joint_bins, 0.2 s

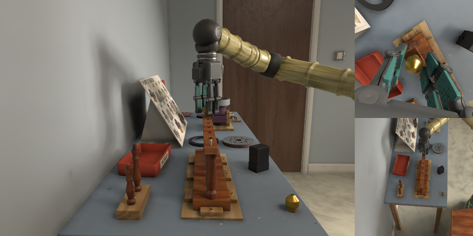R joints 107 48 92 102 104 102 -165, 724 -219 177, 0 0 -100, -64 77 0, 36. Torso joints 440. Camera 758 612 321, 7 -98 -21, -100 -7 -3

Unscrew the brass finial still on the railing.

133 128 121 128 131 125 193 82 128
